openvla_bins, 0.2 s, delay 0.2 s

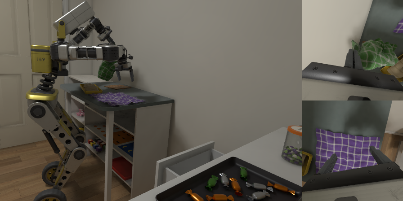R -178 -151 1452, 14 88 44, 88 10 -47, 101. L -306 -460 1648, 54 55 64, -54 80 -24, 3. Base. Camera 1142, 7 -97 -23

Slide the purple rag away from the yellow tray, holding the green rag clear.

122 146 134 141 149 123 245 128 128 128 128 128 128 0 128 128 128
